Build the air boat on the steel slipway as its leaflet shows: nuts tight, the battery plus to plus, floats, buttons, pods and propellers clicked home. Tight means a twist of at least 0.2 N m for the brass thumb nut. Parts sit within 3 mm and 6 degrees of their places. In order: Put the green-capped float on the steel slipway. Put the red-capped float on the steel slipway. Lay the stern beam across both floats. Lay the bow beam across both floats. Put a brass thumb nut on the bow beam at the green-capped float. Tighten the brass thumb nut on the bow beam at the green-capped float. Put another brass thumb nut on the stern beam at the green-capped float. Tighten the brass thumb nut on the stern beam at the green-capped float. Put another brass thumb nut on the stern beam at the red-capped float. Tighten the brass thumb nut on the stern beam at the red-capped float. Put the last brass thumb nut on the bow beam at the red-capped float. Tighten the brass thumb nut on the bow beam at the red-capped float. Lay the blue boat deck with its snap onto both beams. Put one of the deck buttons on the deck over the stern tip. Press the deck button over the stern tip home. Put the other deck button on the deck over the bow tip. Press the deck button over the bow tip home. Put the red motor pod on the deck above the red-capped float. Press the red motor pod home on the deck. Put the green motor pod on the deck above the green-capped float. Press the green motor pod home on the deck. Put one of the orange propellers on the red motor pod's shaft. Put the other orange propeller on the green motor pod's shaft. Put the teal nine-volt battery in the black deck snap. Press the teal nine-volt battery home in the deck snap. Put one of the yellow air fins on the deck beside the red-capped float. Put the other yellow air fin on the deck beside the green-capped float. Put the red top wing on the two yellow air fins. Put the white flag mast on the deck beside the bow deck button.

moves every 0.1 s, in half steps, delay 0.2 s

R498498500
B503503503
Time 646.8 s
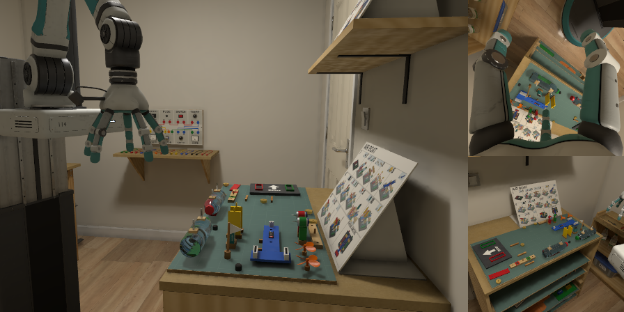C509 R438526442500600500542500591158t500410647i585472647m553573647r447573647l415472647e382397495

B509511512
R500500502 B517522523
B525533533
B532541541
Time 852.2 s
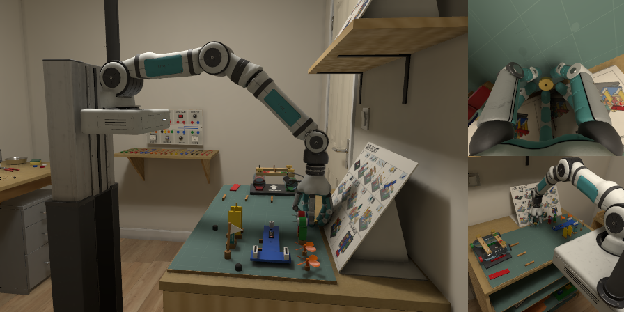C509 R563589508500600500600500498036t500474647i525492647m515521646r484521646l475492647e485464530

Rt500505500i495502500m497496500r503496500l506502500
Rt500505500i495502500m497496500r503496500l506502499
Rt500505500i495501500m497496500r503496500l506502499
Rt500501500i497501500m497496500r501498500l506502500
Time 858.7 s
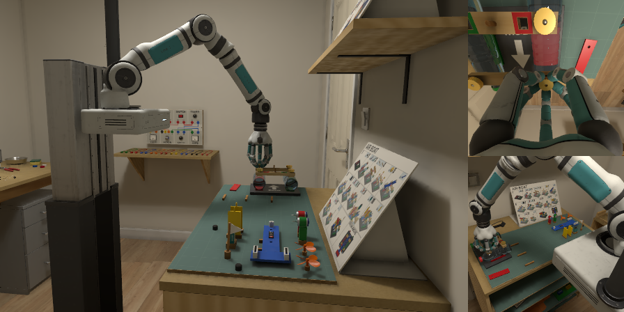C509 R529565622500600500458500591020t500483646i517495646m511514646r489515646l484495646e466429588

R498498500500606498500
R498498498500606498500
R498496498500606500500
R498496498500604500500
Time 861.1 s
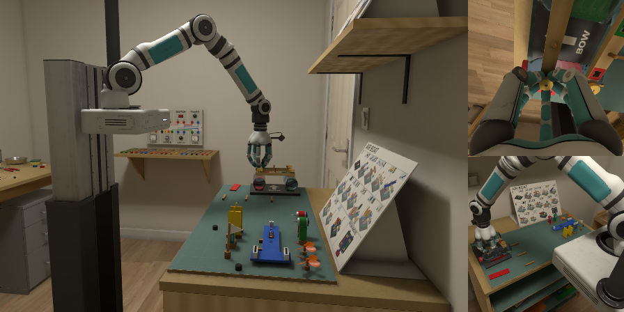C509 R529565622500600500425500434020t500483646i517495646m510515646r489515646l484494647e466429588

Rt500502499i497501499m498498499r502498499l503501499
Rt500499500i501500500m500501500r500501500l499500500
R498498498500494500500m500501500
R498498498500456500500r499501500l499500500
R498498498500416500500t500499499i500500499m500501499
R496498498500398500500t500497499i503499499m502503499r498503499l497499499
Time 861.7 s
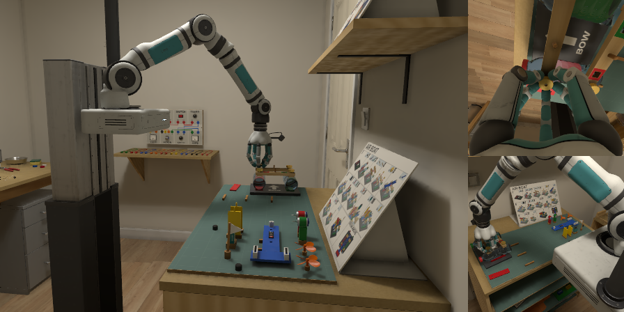C509 R529565622500600500429500429023t500481646i519494647m511516646r488516646l482493647e466429588

R496498498500396500500t500496500i504498500m503503500r498503500l496499500
R498496498500394500500l497499500
R498496498500394500500m501501500r499501500l497499500
R498498500500396500500m501500501r500500501l498500500
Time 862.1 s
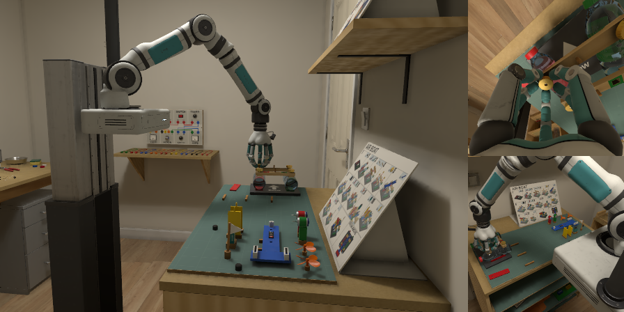C509 R529565622500600499497499400029t500478646i521494646m513519646r487518646l479492647e466429588

R498498500500396500500r500501501
R498498498500394500500t500499500
R498498498502394500500i501500500m501500500
R498498498500396500500
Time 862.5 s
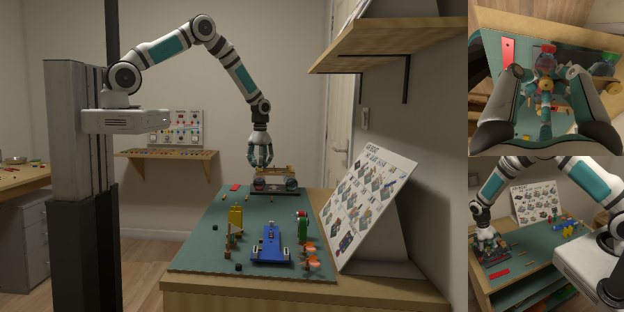C509 R529565622500600499569499428031t500477646i522493646m514519647r486519647l477492647e466429588

R498496498500396500500
R498496498500394502500t500500501m500501500
R498498498500394500500
R496498498500396500500
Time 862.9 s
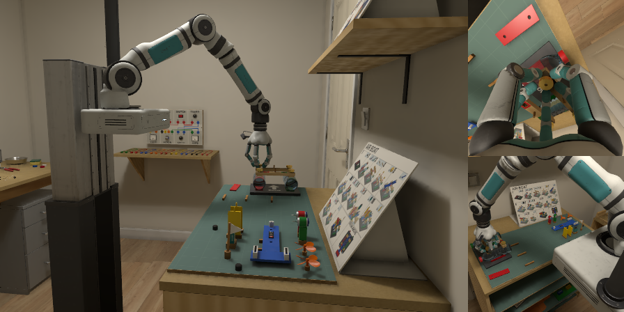C509 R529565622500600500600500499032t500476646i523493646m515519647r486520647l477492647e466429588

R496498500500396500500r499500500
R498498500500394500500
R498498498500394500500
R498498498500396500500
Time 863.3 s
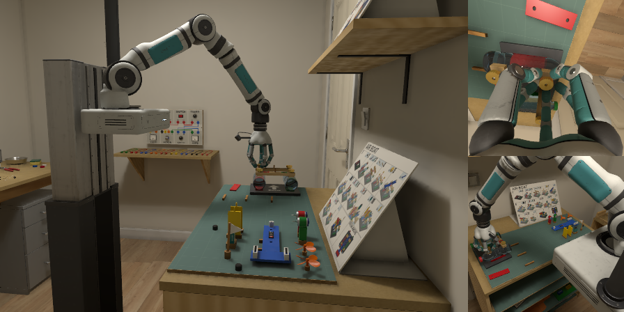C509 R529565622500600500571500571033t500476647i523493646m514520647r486520647l477492647e466429588

R498498498500396500500
R498498498500396500500
R498496498500394500500
R496496498500394500500
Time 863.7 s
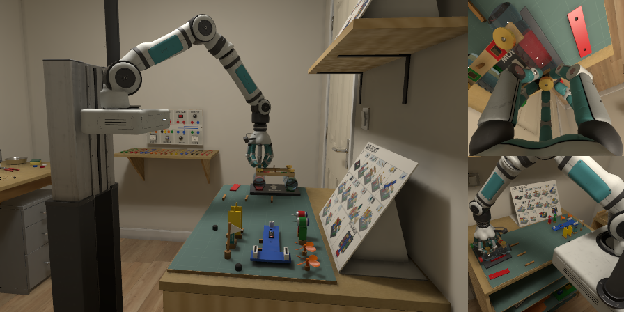C509 R529565622500600500499500600033t500476647i523493646m514520647r485520647l477492647e466429588

R496498500500396500500
R498498500500396500500
R498498498500394500500
R498498498500394500500
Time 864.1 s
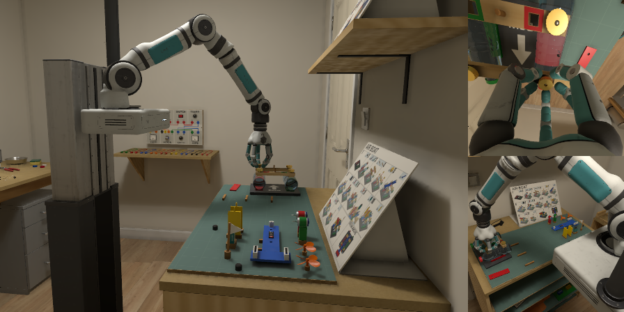C509 R529565622500600500428500570033t500476647i523493646m514520647r485520647l477492647e466429588

R498498498500396500500
R498496498500396500500
R496496498500422500500
R496498498500464500500
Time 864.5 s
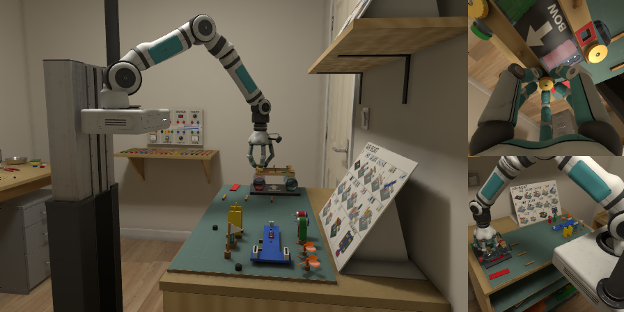C509 R529565622500600499400500498033t500476647i523493646m514520647r485520647l477492647e466429588

hold
hold
Rt500501500r501500500l501500500
Rt500505500i497501501m498497500r503497500l504501500
R498500498t500506500i496501501m497496500r503496500l505502500
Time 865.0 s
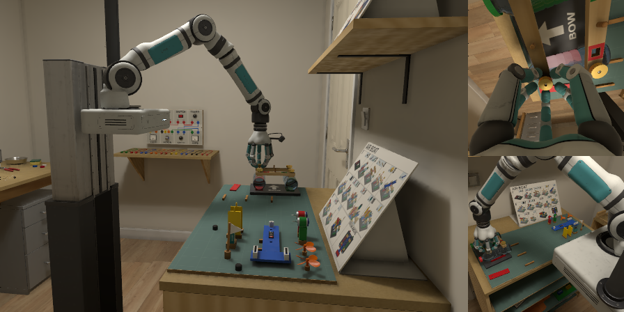C509 R529565622500600499404500472033t500476647i523493646m514520647r485520647l477492647e466429588

Rt500506500i495501500m497496500r503495500l505502500
R498498500500508500500t500505500i494502500m497495500r503495500l505502500
R496498500500546500500t500502499i497501499m498497499r502498499l503501499
R496498498500584500500t500506496i493502496m496494496r505493495l507502496
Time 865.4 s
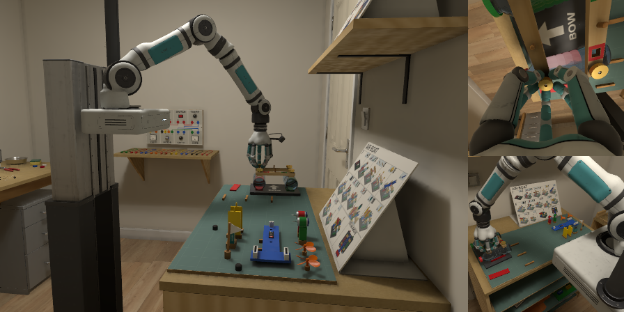C509 R529565622500600499404500473023t500481647i519494647m512516647r488516647l481494647e466429588

R496498498500600498500t500510494i487504492m492490493r507488492l512503493
R498498498500604498500t500514492i483506489m490487490r509485489l517505489
R498496498500606500500m490488491r509485490
R498496498500606500500
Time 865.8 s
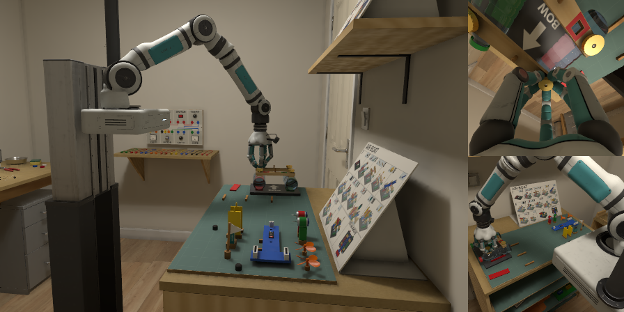C509 R529565622500600499406500533020t500482647i517494646m511514646r490515646l483494646e466429588

R498496498500606498500i484504491l516505491
R498494498500604498500
R498496498500604500500
R498496498502606500500
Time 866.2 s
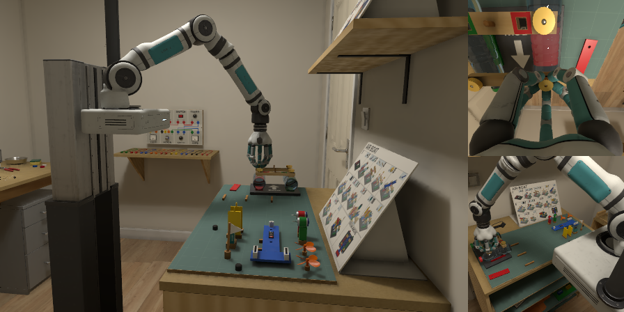C509 R529565622500600499458501591019t500483646i517495646m510514646r490515646l483494646e466429588

R498494498500606500500
R498496498500606500500
R498496498500606498500
R498494498500604498500r507485491
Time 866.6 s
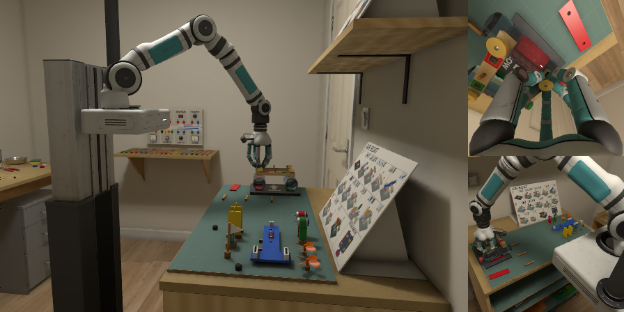C509 R529565622500600499535501594019t500483646i517495646m510514646r490515646l483494646e466430588

R498496498500604500500
R498496498500606500500
R498494498500606500500
R498494498500606498500
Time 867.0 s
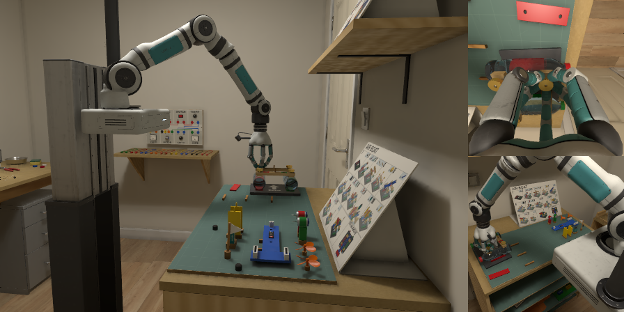C509 R529566622500600499591501541019t500483646i517495646m510514646r490515646l483494646e466430588

R498496498500606498500
R498494498500604498500
R498494498500604500500
R498496498500606500500
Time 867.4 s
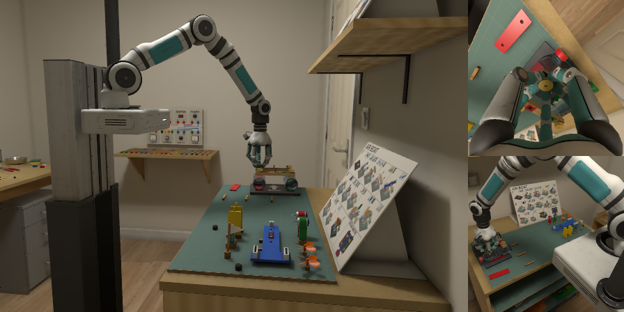C509 R529566622500600499593500463019t500483646i517495646m510514646r490515646l483494646e466430588

R496494498500606498500
R496494498500604498500
R498496498500604500500
R498494498500606500500t500514493i484503491r507484491l516506490
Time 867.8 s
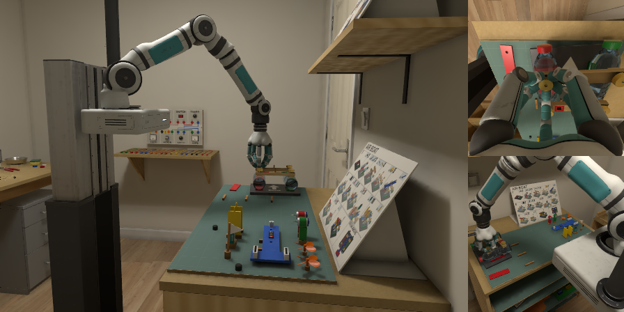C509 R529565622500600499539499408019t500483646i517495646m510514646r490515646l483494646e466429588

R496494498500606498500
R496496498500606498500
R496494498500604500500
R498494498500578500500
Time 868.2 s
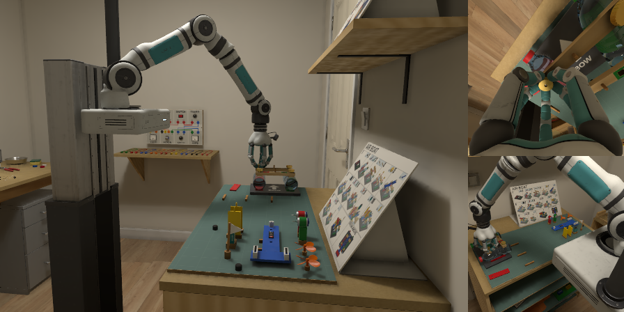C509 R529566622500600500461500408019t500483647i517495646m510514646r489514646l483494646e466429588

R498496498500536500500
Rt500512494i487502493m493490494r507486492l514505492
Rt500510495i490501495m495492496r505489494l511504494
Rt500510494i488502494m494491494r506488492l512504493
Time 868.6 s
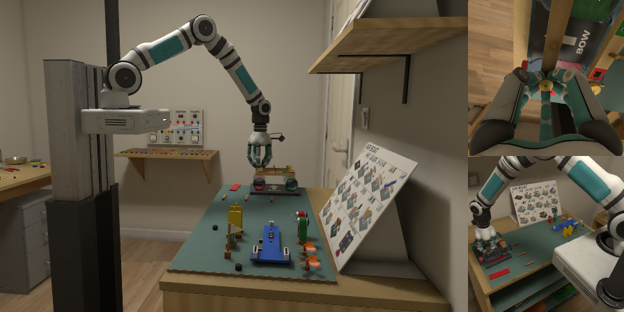C509 R529565622500600500425500434019t500483647i517495646m510514646r489514646l483494646e466429588

Rt500505497i494501497m497496497r503494497l506502497
Rt500501500i500501500m500500499r500499500l501500500
Rt500499500i501500500r499500500l499500500
Rm500501500r499500500
R496496498500474500500t500499499i500499499r500500499l500500499
R496496498500430500500i501499499m501501500r499501499l499500499
R496498500500402500500t500495499i505498499m503504500r497504499l496499499
R498498498500396500500t500494500i505498500m504504500r498504500l494499500
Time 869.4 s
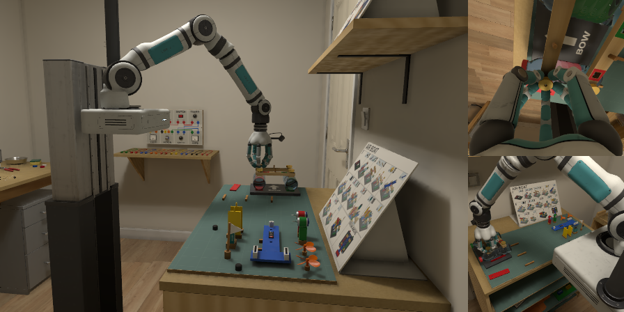C509 R529565622500600500430500428023t500480647i519494646m511516646r488516647l481493647e466429588

R498498498500396500500i504499501m503503501l496499501
R498498498500394500500t500499500m501501501
R498498498500394500500
R498498498500394500500t500501500l501500500
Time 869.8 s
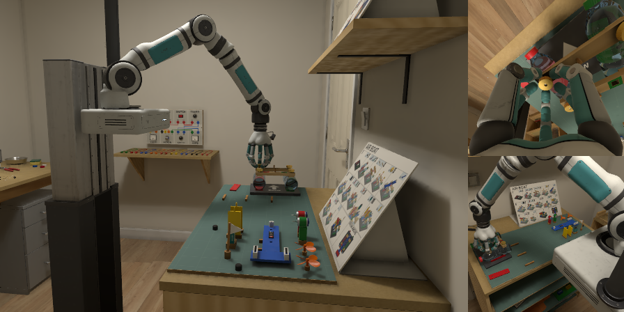C509 R529565622500600499499499400033t500475646i523492646m514519646r486519646l477492646e466429588

R498496498500396500500
R496496500500396500500
R496498500500394502500
R498498498500394502500
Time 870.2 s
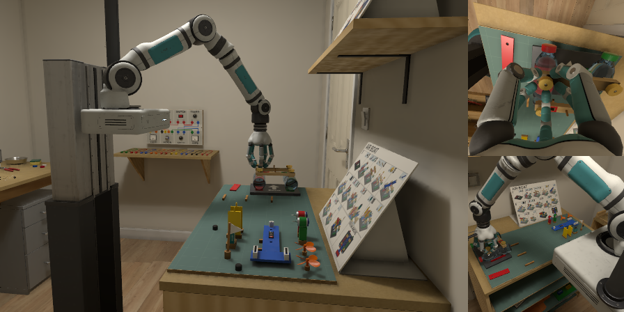C509 R529565622500600499571499429033t500475646i524492646m514520647r486519646l477492647e466429588

R498498498502396500500
R498498498502396500500
R498498498500394500500
R498498498500394500500
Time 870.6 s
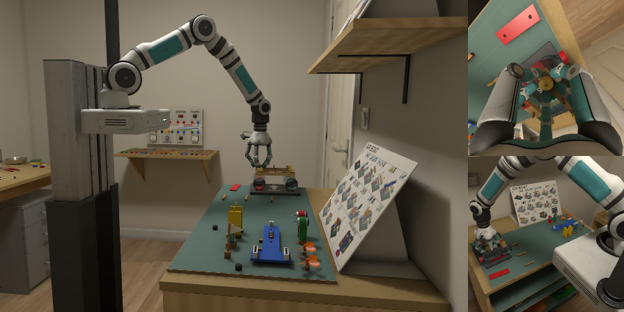C509 R529565622500600500600500501033t500476646i524492646m514520647r486519646l477492647e466429588

R498496500500396500500
R498496498500396500500
R498498498500394500500
R496498498500394500500
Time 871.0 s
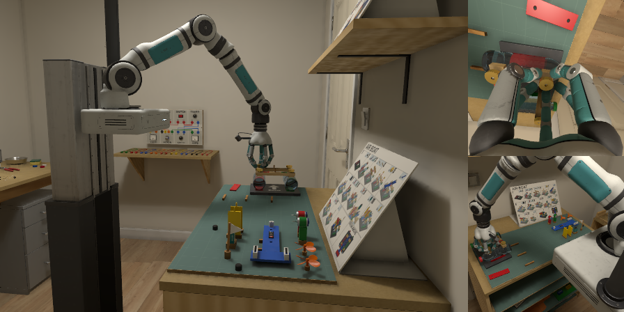C509 R529565622500600500570500572033t500476646i524492646m514520647r486519646l477492647e466429588

R496498500500396500500
R498498500500396500500
R498498498500394500500
R498496498500394500500
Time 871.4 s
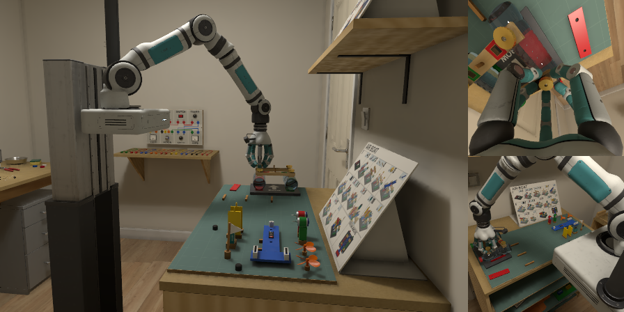C509 R529565622500600500498500600033t500476646i524492646m514520647r486519646l477492647e466429588

R498496498500396500500
R496498498500396500500
R496498498500394500500
R498498498500394500500
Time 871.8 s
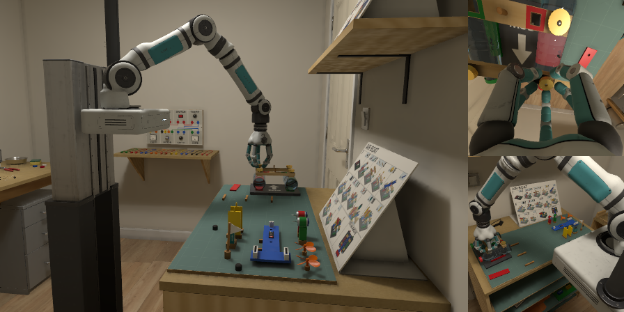C509 R529565622500600499427500568033t500476646i524492646m514520647r486519646l477492647e466429588

R498498498500396500500
R498498498502408500500
R498496500502446500500
hold
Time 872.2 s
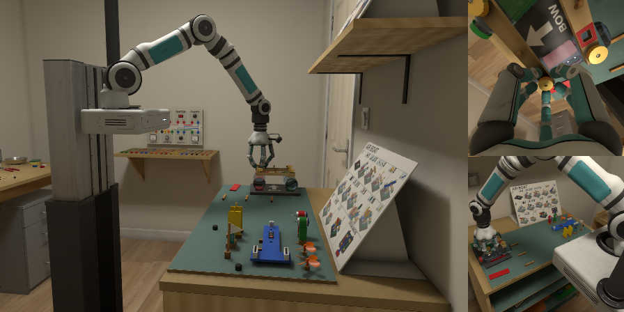C509 R529565622500600499400500496032t500476646i524492646m514520647r486519646l477492647e466429588

hold
R496498498m500499500
Rt500504500i496501500m497496500r502497500l504501500
R498498498t500505500l505502500
R498498498500508500500t500505500i496502500m497496500r502497500l505502500
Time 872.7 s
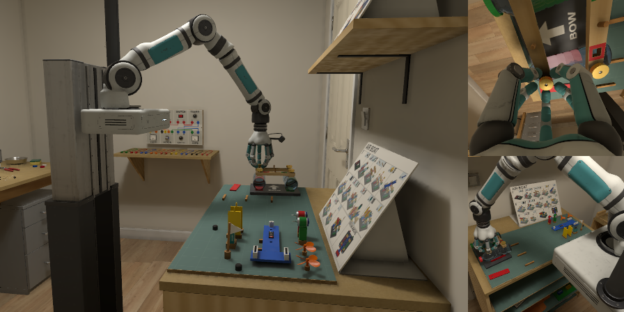C509 R529565622500600500404500472032t500476646i524492646m514519647r486519646l477492647e466429588

R498498498500544500500t500505500i495502500m497496500r502497500l505502500
R498498498500584500500t500505500r502497500l504502500
R498498498500602500500t500499500i495501500m499499499r503496500l501500499
R496498498500604500500t500503498i496501498m496496497r502497498l505501497
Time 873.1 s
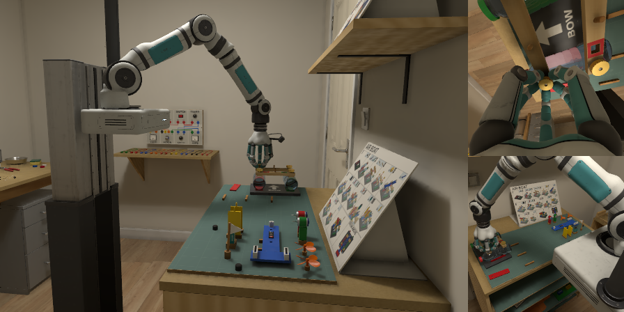C509 R529565622500600500401500486023t500481647i519494647m511515647r488516646l481494647e466429588

R496498498500604500500t500508495i490503494m492490493r506492494l512503493
R498498498498606500500t500514493i485506490m488486490r509487490l518505490
R498498498498606500500t500514493i484506490m488485489r510486490l520505489
R498496500500606498500
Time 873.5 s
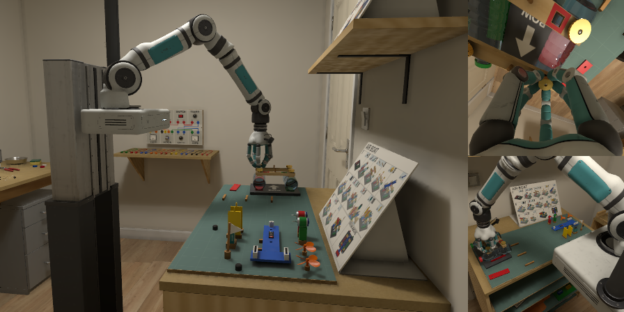C509 R529565622500600500420500560021t500481647i517494647m511514647r489515646l482495647e466429588

R498496498500606498500l519503490
R498496498500604500500m487486490
R498496500500604500500m486486489
R498496498500606498500
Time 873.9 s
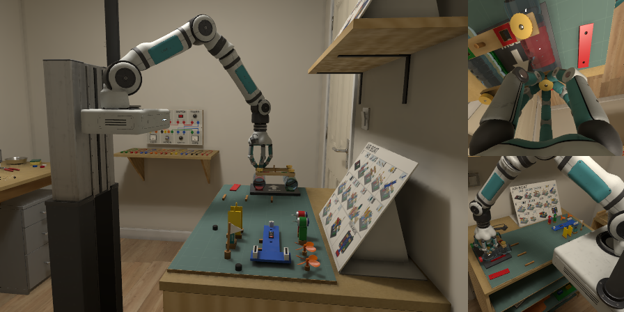C509 R529565622500600499487501599019t500483646i516494646m512513646r490515646l483496646e466429588

R498496498500606498500
R498496498500606500500
R498496498502604500500
R498496498500604500500
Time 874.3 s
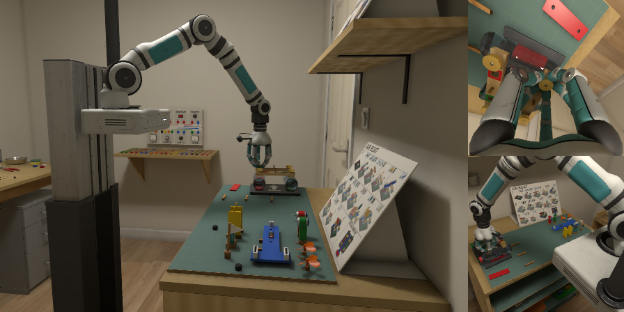C509 R529565622500600499561500579019t500483646i516494646m511514646r490515646l483496647e466429588

R498496498500606500500
R498496498500606498500
R498496498500606498500
R498496498500606500500
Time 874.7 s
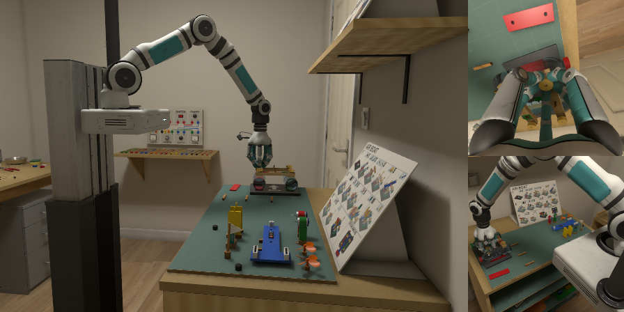C509 R529565622499600499599501512019t500483646i516495646m511514646r489515646l483495647e466430588

R498496498500604500500
R498496498500604498500i485507491m486487490r509486491l519502489
R498496498500606498500
R498496498500606500500
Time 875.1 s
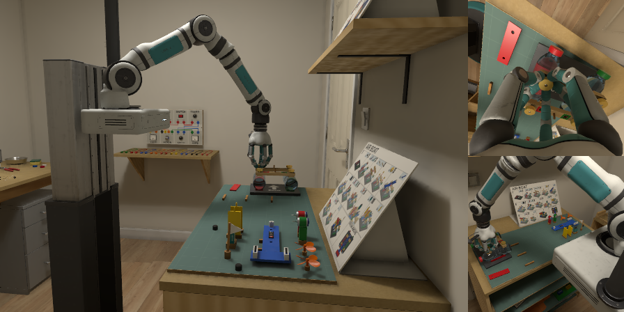C509 R529565622500600499578500437019t500483646i516494646m511513646r489515646l483495647e466430588

R498496498500606500500
R496496498500606498500i484504491m489485490r511488491l518506489
R496496498500604498500
R496496498500604500500
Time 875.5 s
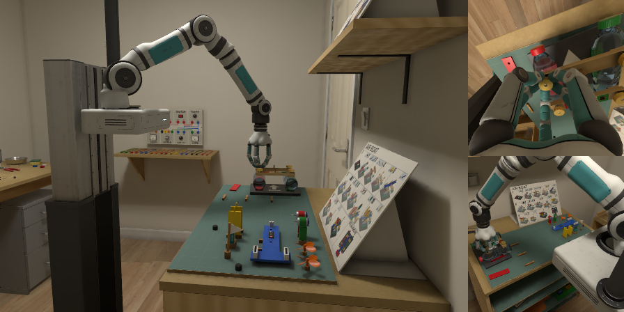C509 R529565622500600500510500400019t500483646i517497646m509515647r488513646l484493647e466430588

R498496498500606500500
R496496498500578500500i484503491m488485489r511488491l518506489
R496496498500534500500
R496496498500508500500
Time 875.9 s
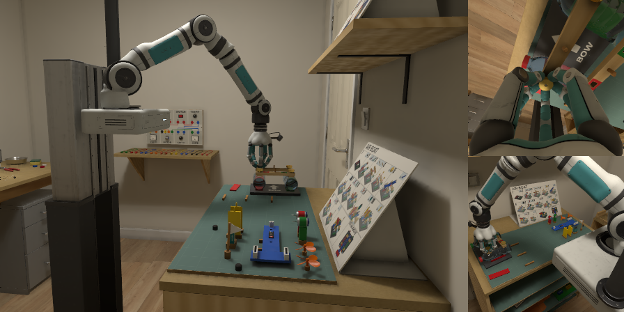C509 R529565622500600500436500423019t500483646i517496646m510514647r488514646l484494647e466429588

hold
Ri485504491m488486490r511488492l517505490
Rt500506497i492502496m494493496r505494496l509503496
Rt500499500i499500500m499500500r499500500l501500500
Ri501500500m500501500l499500500
Rm500501500r500501500
R498498498500474500500t500500499i500500499m500501499r500501499l500500499
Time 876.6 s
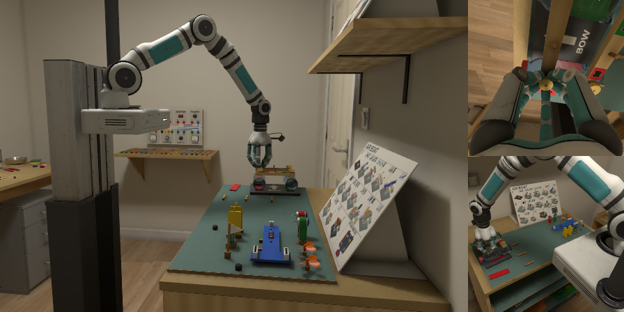C509 R529565622500600500425500434022t500481647i518494647m511515647r488515646l482494647e466429588

R498498498500430500500t500499499i501500499m501501499r499502499l499500499
R498496498500402500500t500495499i504498499m503504499r497505499l495499499
R498496498500396500500t500495500i505498500m503504500r497504501l494499499
R498498498500394500500r498503501l496499500
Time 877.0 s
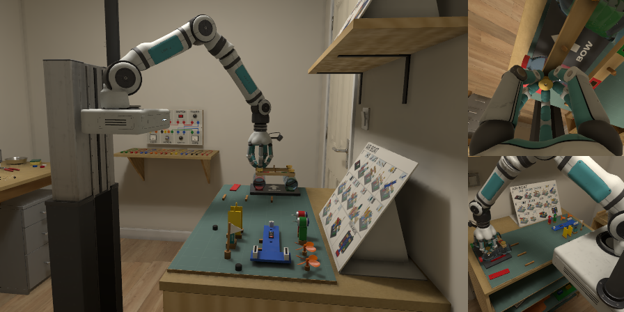C509 R529565622500600500451499413025t500480646i519494646m512516646r487516645l481494647e466429588

R498498500500394500500r500501501
R498498500502394500500
R498498498502396500500
R498498498500396500500
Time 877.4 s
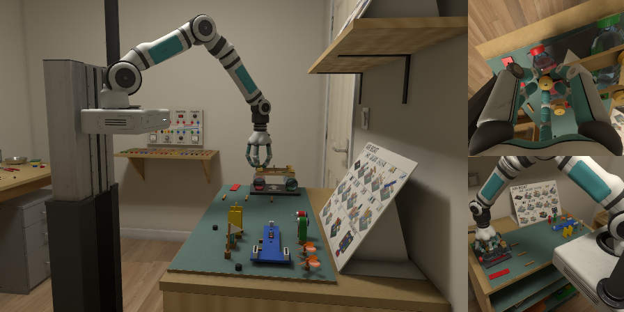C509 R529565622500600499528499404033t500475646i524492646m514519647r485520646l476493646e466429588

R498496498500394500500
R496498498500394500500
R496498498500396500500
R498498500500396500500
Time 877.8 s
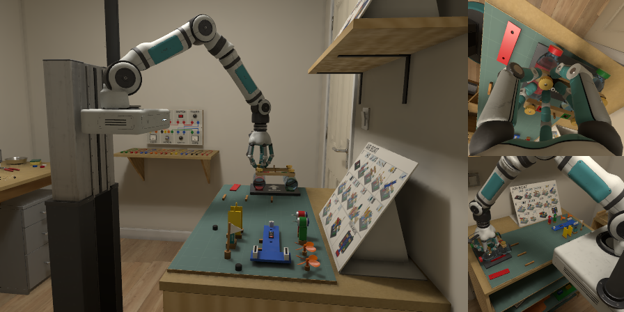C509 R529565622500600500588500453033t500475646i524492646m514520647r486520646l476493646e466429588

R498496500500394500500
R498498498500394500500
R498498498500396500500
R498498498500396500500
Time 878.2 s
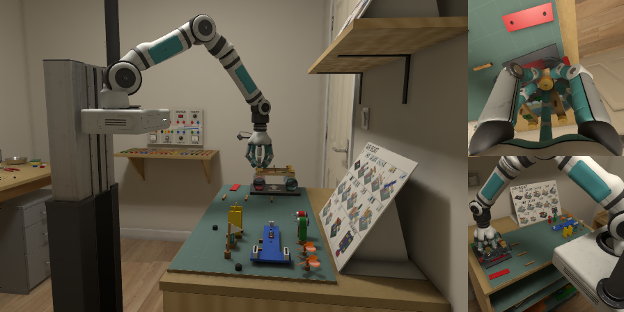C509 R529565622500600500595500530033t500475646i524492646m514520647r486520646l476493646e466429588

R498496498500394500500
R498498498500394500500
R496498498500396500500
R496498498500396500500
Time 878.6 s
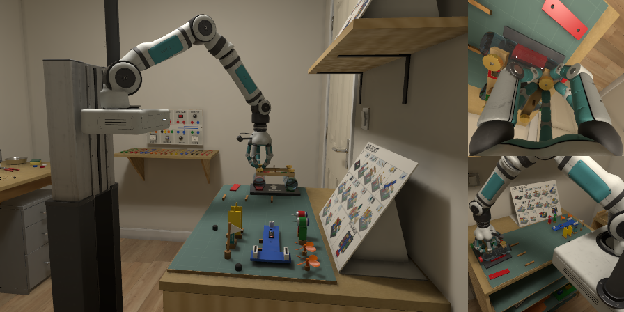C509 R529565622500600500545500589033t500475646i524492646m514520647r486520646l476493646e466429588

R498496500500394500500
R498498500500394500500
R498498498500396500500
R498498498500396500500
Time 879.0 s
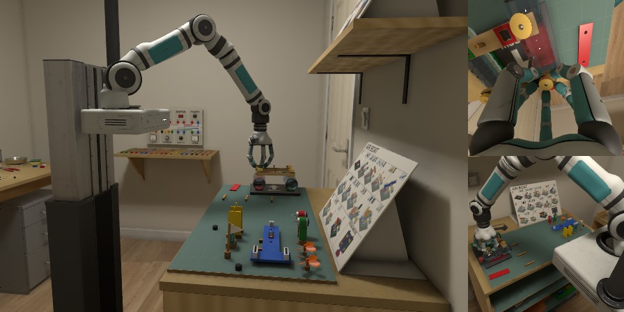C509 R529565622500600500468500595033t500475646i524492646m514520647r486520646l476493646e466429588

R498496498500394500500
R496498498500394500500
R496498498500396500500
R498498498500396500500
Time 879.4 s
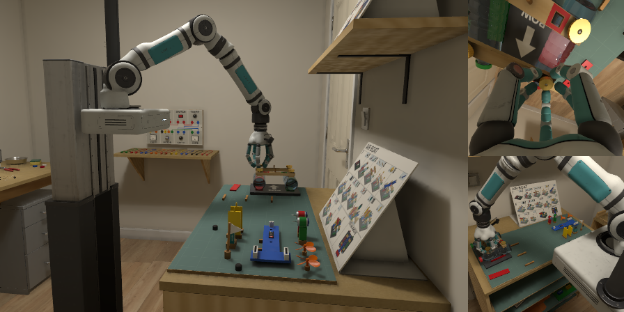C509 R529565622500600500410500544033t500475646i524492646m514520647r486520646l476493646e466429588

R498498498500408500500
R498498498500446500500
hold
hold
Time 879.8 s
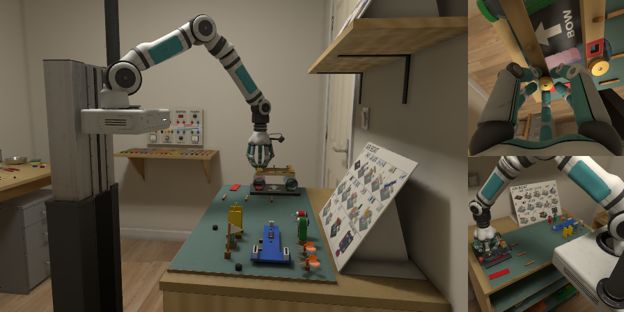C509 R529565622500600499403500475033t500475646i524492646m514520647r486520646l476493646e466429588

Rm499499500
Rt500504500i497501500m497497500r502497500l504501500
Ri493502500m497496500r504494500
R496496500500508500500t500505500i496501500m497496500r502496500l505501500
R496496500500544500500t500505500i495501500m497496500r503496500l505501500
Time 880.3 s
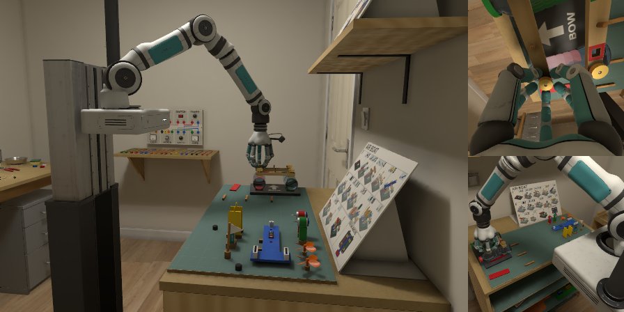C509 R529565622500600499404500473030t500477646i523493646m513518647r486519646l478493647e466429588

R498498498500584498500t500504500i495501500m497496500r503496500l505501500
R498498498500602498500t500501499i498501499m498498498r501499499l502501499
R498498498500604500500t500505496i493503495m493492494r505493495l508502495
R498500498500604500500t500510494i487505491m490487490r509487491l515504491
